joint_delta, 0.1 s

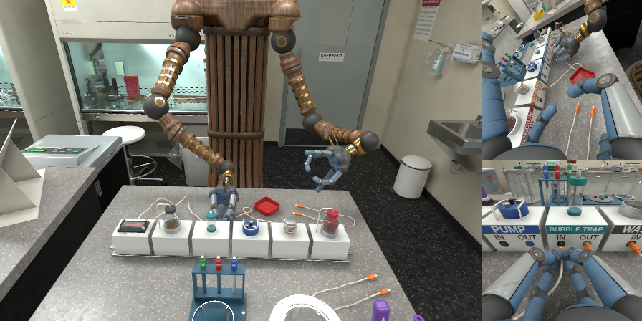R joints 18 61 -132 84 -18 -77 -98, 753 -20 48, 94 0 -34, -24 -71 -66, 0, tips 0 -8 177, 8 1 178, 2 12 179, -12 -3 179. L joints 76 23 -54 91 83 -99 29, 616 339 197, 25 -85 -47, -88 -40 27, 35, tips 0 27 162, 146 0 158, 0 -27 163, -145 0 158. Torso joints 491. Base. Camera 1659 66 812, -88 -2 -47, -3 100 2

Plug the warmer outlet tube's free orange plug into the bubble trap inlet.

R494473497467438474523499t500509494i485498490m498483490r519502489 Lt500500500i500500500m500500500r500500500 B500500500
